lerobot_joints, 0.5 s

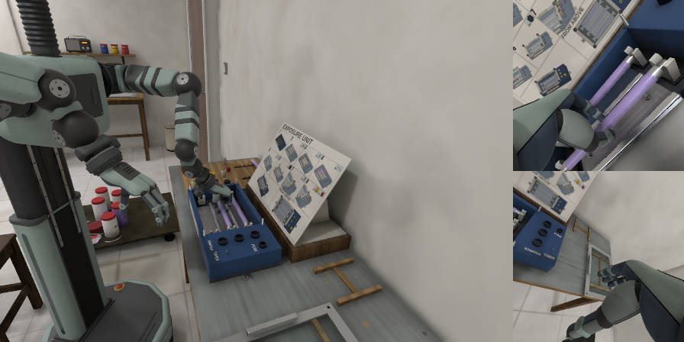R joints 139 56 37 134 51 24 -23, 443 -251 1058, 0 0 -100, 100 1 0, 81, tips 13 -8 104, 18 87 105, 3 87 105, -11 87 102. L joints 93 -1 38 89 59 27 36, 505 112 846, 1 0 -100, -86 -52 0, 8, tips 13 -24 104, 13 -51 105, 6 -38 53, -9 -36 47. Torso joints 836. Base. Camera 741 -670 1376, -14 90 -42, 98 17 4
{"right_j1.pos": 138.5, "right_j2.pos": 55.7, "right_j3.pos": 37.1, "right_j4.pos": 134.5, "right_j5.pos": 51.5, "right_j6.pos": 23.6, "right_j7.pos": -22.8, "right_grip.pos": 100, "right_thumb_x.pos": 13.1, "right_thumb_y.pos": -8.1, "right_thumb_z.pos": 103.9, "right_index_x.pos": 17.7, "right_index_y.pos": 86.6, "right_index_z.pos": 105.1, "right_middle_x.pos": 3.1, "right_middle_y.pos": 86.8, "right_middle_z.pos": 105.3, "right_ring_x.pos": -10.7, "right_ring_y.pos": 86.7, "right_ring_z.pos": 102.4, "left_j1.pos": 93.0, "left_j2.pos": -1.4, "left_j3.pos": 38.4, "left_j4.pos": 88.5, "left_j5.pos": 59.0, "left_j6.pos": 27.5, "left_j7.pos": 36.1, "left_grip.pos": 10, "left_thumb_x.pos": 12.8, "left_thumb_y.pos": -24.1, "left_thumb_z.pos": 104.1, "left_index_x.pos": 13.3, "left_index_y.pos": -51.3, "left_index_z.pos": 105.0, "left_middle_x.pos": 5.6, "left_middle_y.pos": -37.9, "left_middle_z.pos": 52.5, "left_ring_x.pos": -9.0, "left_ring_y.pos": -35.9, "left_ring_z.pos": 47.2, "t1.pos": 836.2, "forward.pos": 0.0, "left.pos": 0.0, "turn_left.pos": 0.0}

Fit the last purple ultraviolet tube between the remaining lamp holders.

{"right_j1.pos": 138.5, "right_j2.pos": 55.5, "right_j3.pos": 37.2, "right_j4.pos": 134.5, "right_j5.pos": 51.5, "right_j6.pos": 23.6, "right_j7.pos": -22.6, "right_grip.pos": 100, "right_thumb_x.pos": 13.0, "right_thumb_y.pos": -8.2, "right_thumb_z.pos": 103.9, "right_index_x.pos": 17.7, "right_index_y.pos": 86.7, "right_index_z.pos": 105.4, "right_middle_x.pos": 3.1, "right_middle_y.pos": 87.8, "right_middle_z.pos": 105.3, "right_ring_x.pos": -10.7, "right_ring_y.pos": 86.6, "right_ring_z.pos": 102.3, "left_j1.pos": 104.9, "left_j2.pos": 3.4, "left_j3.pos": 41.4, "left_j4.pos": 101.1, "left_j5.pos": 63.8, "left_j6.pos": 25.2, "left_j7.pos": 39.1, "left_grip.pos": 22, "left_thumb_x.pos": 12.7, "left_thumb_y.pos": -18.2, "left_thumb_z.pos": 104.2, "left_index_x.pos": 12.3, "left_index_y.pos": -60.9, "left_index_z.pos": 105.0, "left_middle_x.pos": 5.6, "left_middle_y.pos": -36.6, "left_middle_z.pos": 61.2, "left_ring_x.pos": -8.0, "left_ring_y.pos": -33.9, "left_ring_z.pos": 54.2, "t1.pos": 836.2, "forward.pos": -0.1, "left.pos": 0.1, "turn_left.pos": 0.0}
